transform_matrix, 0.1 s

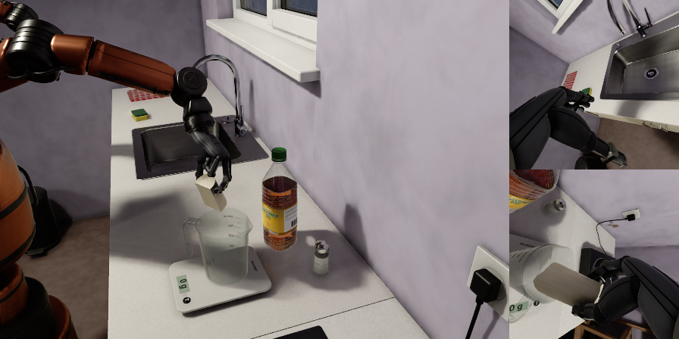R 97 -799 260, -40 16 -90, -18 -98 -9, 39, tips 13 12 105, 21 64 105, 4 64 105, -8 36 47. L 458 -89 370, 0 0 -100, -100 0 0, 81, tips 13 10 103, 18 -89 104, 3 -89 105, -11 -90 102. Camera -554 -1180 681, 82 34 -46, 37 -93 -4
right matrix: 0.898 -0.181 -0.400 0.097 -0.126 -0.979 0.161 -0.799 -0.421 -0.094 -0.902 0.260; gripper: 0.039; thumb: 0.013 0.012 0.105; index: 0.021 0.064 0.105; middle: 0.004 0.064 0.105; ring: -0.008 0.036 0.047
left matrix: 0.001 -1.000 0.000 0.458 -1.000 -0.001 -0.001 -0.089 0.001 0.000 -1.000 0.370; gripper: 0.081; thumb: 0.013 0.010 0.103; index: 0.018 -0.089 0.104; middle: 0.003 -0.089 0.105; ring: -0.011 -0.090 0.102

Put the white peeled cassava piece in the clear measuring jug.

right matrix: 0.896 -0.149 -0.419 0.088 -0.086 -0.983 0.164 -0.811 -0.437 -0.111 -0.893 0.255; gripper: 0.024; thumb: 0.016 0.053 0.088; index: 0.018 0.042 0.099; middle: 0.005 0.043 0.097
